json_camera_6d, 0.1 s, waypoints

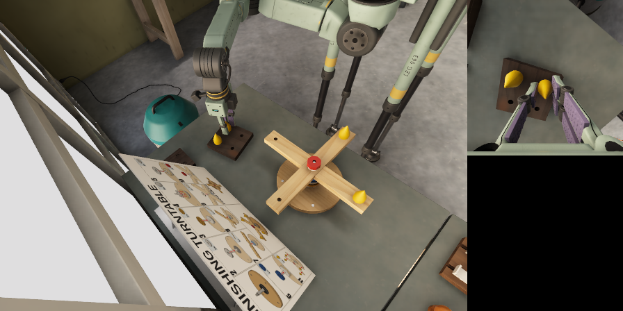R -23 -97 807, 14 52 84, 27 -84 47, 24. Base. Camera 661, -14 -53 -84
{"arm": {"position": [-0.023, -0.097, 0.807], "rotation": [-0.954, -0.158, 0.253, 0.265, -0.839, 0.475], "gripper": 0.024}, "base": [0.000, 0.000, 0.000]}

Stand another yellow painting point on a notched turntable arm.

{"arm": {"position": [-0.024, -0.108, 0.778], "rotation": [-0.953, -0.157, 0.260, 0.269, -0.833, 0.483], "gripper": 0.017}, "base": [0.000, 0.000, 0.000]}
